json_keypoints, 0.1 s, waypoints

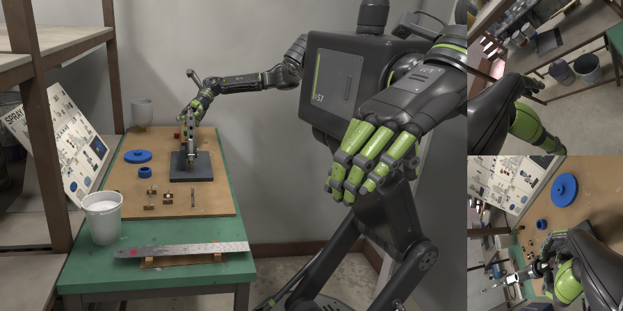R 318 -454 173, 27 96 -1, 67 -20 -71, 3, tips 8 34 107, 27 59 109, 6 45 69, -10 42 62, -22 40 56. L 332 385 352, 0 0 -100, -100 0 0, 96, tips 15 12 123, 21 -106 124, 4 -106 125, -13 -107 122, -28 -104 102. Base. Camera 637 653 534, -37 -84 -40, -92 39 4
{"right": {"points": [285.4, -569.5, 174.1, 310.3, -451.8, 180.9, 325.5, -456.3, 164.7], "thumb": [8.2, 34.2, 107.0], "index": [27.0, 59.2, 108.8], "middle": [6.4, 44.5, 69.5], "ring": [-9.9, 42.3, 61.6], "little": [-21.6, 40.4, 55.9]}, "left": {"points": [332.5, 384.8, 472.2, 274.5, 384.8, 352.2, 390.5, 384.8, 352.2], "thumb": [15.0, 12.0, 123.1], "index": [21.1, -105.6, 124.2], "middle": [3.9, -106.2, 125.3], "ring": [-12.6, -106.9, 121.5], "little": [-28.1, -104.4, 102.2]}, "base": [0.0, 0.0, 0.000]}

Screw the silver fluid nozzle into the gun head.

{"right": {"points": [284.4, -569.5, 175.0, 310.1, -451.9, 180.1, 323.7, -456.0, 166.0], "thumb": [17.6, 37.9, 104.0], "index": [21.0, 54.2, 105.8], "middle": [6.4, 44.5, 68.7], "ring": [-9.9, 42.2, 61.7], "little": [-20.9, 40.5, 55.1]}, "left": {"points": [331.9, 385.2, 472.3, 273.8, 385.0, 352.3, 389.8, 385.0, 352.3]}, "base": [-0.1, 0.8, 0.000]}
